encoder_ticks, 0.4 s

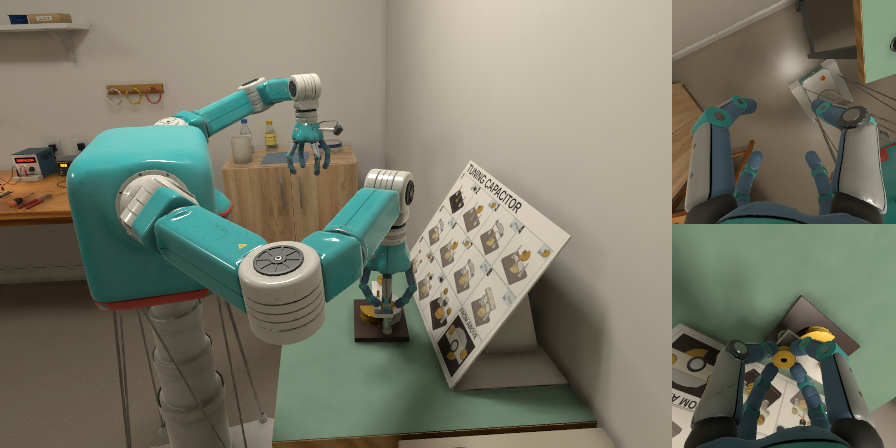R joints 50 77 -38 115 -91 98 163, 406 -370 930, 0 0 -100, 44 90 0, 23, tips 0 -18 122, 18 0 122, 0 19 122, -19 0 122. L joints 97 57 -66 111 -72 97 -3, 400 161 1049, 0 0 -100, 17 -98 0, 80, tips 0 46 123, 47 0 124, 0 -47 124, -47 0 124. Torso joints 400. Base. Camera 123 -1006 1376, 26 88 -39, 95 -30 -3
2612,2925,1617,3355,1014,3164,3902,23,0,-18,122,18,0,122,0,19,122,-19,0,122,3148,2693,1296,3311,1226,3146,2013,80,0,46,123,47,0,124,0,-47,124,-47,0,124,400,0,0,2048

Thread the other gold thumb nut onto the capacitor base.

2618,2925,1614,3352,1015,3165,3424,29,0,-21,122,22,0,122,0,22,122,-22,0,122,3148,2693,1296,3311,1226,3146,2012,80,0,46,123,47,0,124,0,-47,124,-47,0,124,401,0,0,2048
